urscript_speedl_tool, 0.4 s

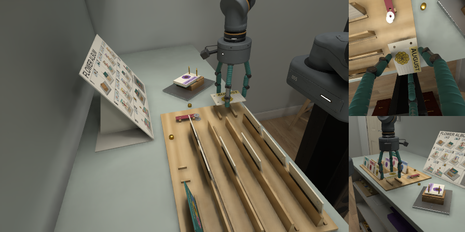R 160 393 651, -1 100 1, -62 -1 78, 87. Camera 461, -5 58 82, 100 9 0

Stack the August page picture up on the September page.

speedl(in_tool([0.001, 0.000, -0.145, 0.00, 0.00, 0.00]), a=5)
rq_move(103)
